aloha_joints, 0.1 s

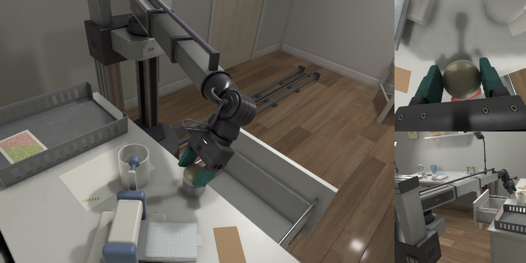R joints 21 218 204 -32 -86 83, 796 -386 298, -12 -52 -85, -98 22 0, 58. Torso joints 582. Camera 1090 -710 778, -52 57 -63, 69 72 8
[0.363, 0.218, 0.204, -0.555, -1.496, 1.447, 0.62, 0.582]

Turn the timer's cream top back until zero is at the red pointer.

[0.371, 0.211, 0.197, -0.522, -1.405, 1.292, 0.56, 0.581]
